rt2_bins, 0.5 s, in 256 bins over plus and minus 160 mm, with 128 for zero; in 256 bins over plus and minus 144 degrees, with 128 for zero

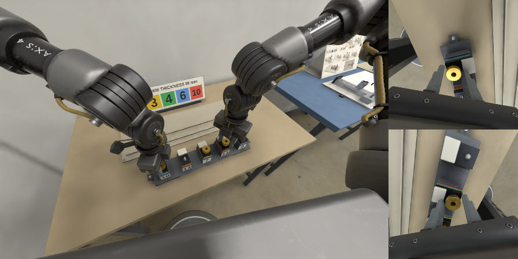R 383 -184 948, 0 0 -100, -74 -68 0, 37. L 328 66 948, 0 0 -100, 97 -26 0, 37. Base. Head -10 50. Camera 126 -13 1362, 63 -11 -77, -17 -99 0

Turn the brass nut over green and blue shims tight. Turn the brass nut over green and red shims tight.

0 128 128 128 128 128 159 170 128 128 128 128 128 159 170 128 128 128 128 128
